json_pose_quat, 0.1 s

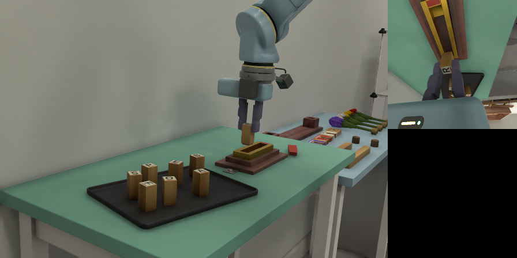R 547 -171 84, 1 1 -100, -100 0 -1, 18. Camera 159 601 268, 55 -80 -22, -82 -57 5
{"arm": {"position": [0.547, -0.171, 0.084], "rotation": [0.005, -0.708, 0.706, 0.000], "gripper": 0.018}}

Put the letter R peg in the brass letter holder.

{"arm": {"position": [0.548, -0.170, 0.069], "rotation": [0.009, -0.709, 0.705, -0.004], "gripper": 0.000}}
